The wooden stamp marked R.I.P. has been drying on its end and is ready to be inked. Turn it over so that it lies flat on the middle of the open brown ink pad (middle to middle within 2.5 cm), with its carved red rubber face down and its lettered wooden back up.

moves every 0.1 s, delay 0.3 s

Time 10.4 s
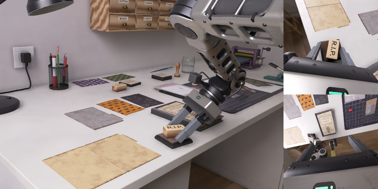C517 R554506483500600500570500571110e624463468 L529578430434573484476500597063e530499391

L516459504
L515455504
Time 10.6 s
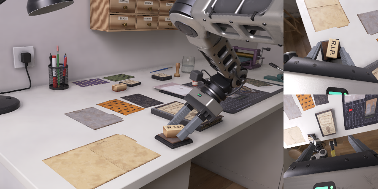C517 R554506483500600500570500571110e624463468 L531574431434573484476500597062e530496391

L513455503
L509461502
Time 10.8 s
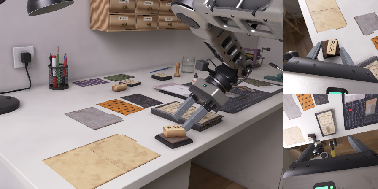C517 R554506483500600500570500571110e624463468 L535565432434573484476500597062e531491391

L506471502
L503484501
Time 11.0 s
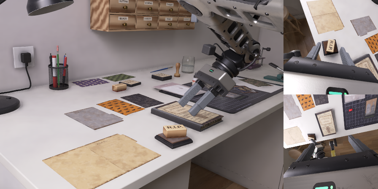C517 R554506483500600500570500571110e624463468 L538553433434573484476500597062e532485391

hold
hold
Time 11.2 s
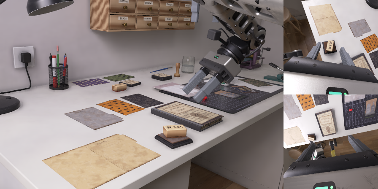C517 R554506483500600500570500571110e624463468 L539549433434573484476500597062e533482390

hold
hold
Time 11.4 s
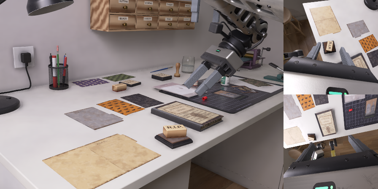C517 R554506483500600500570500571110e624463468 L539547433434573484476500597062e533481390

hold
hold
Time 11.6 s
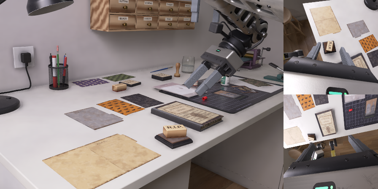C517 R554506483500600500570500571110e624463468 L539547433434573484476500597062e533481390

hold
hold
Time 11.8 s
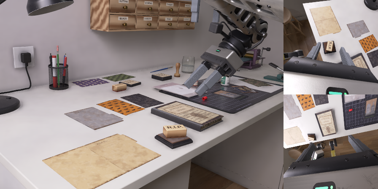C517 R554506483500600500570500571110e624463468 L539547433434573484476500597062e533481390

hold
hold
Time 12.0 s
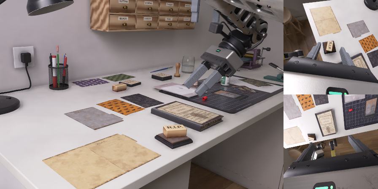C517 R554506483500600500570500571110e624463468 L539547433434573484476500597062e533481390

hold
hold
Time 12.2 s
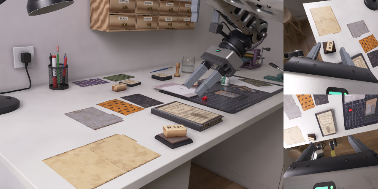C517 R554506483500600500570500571110e624463468 L539547433434573484476500597062e533481390

done
